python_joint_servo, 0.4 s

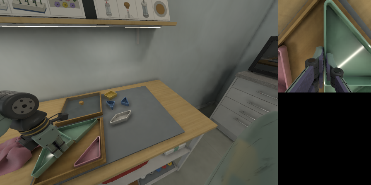R joints -85 105 68 126 65 98 13, 560 113 67, 0 0 -100, 85 52 0, 3. Torso joints 575. Base. Camera 229 -50 473, 68 -47 -56, -57 -82 0
arm.servo_j([-1.489, 1.824, 1.192, 2.193, 1.137, 1.715, 0.234])
arm.gripper.move(0.003)
torso.move(0.575)
base.move(0.000, 0.000, 0.000)

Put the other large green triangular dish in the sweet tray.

arm.servo_j([-1.492, 1.812, 1.211, 2.208, 1.159, 1.700, 0.230])
arm.gripper.move(0.000)
